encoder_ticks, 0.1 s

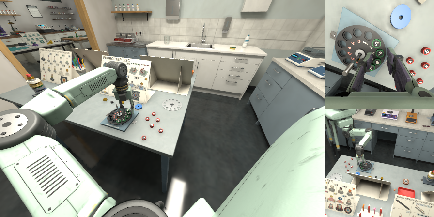R joints -29 107 88 88 73 93 -34, 754 -155 62, 0 0 -100, -43 -91 0, 38. Torso joints 613. Base. Head -34 40. Camera 226 -48 492, 63 -43 -64, -56 -83 0
1715,3271,3047,3051,2876,3103,1656,38,613,0,0,2048,1657,2505

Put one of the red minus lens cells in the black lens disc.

1725,3288,3020,3042,2860,3131,1735,38,613,0,0,2048,1657,2505
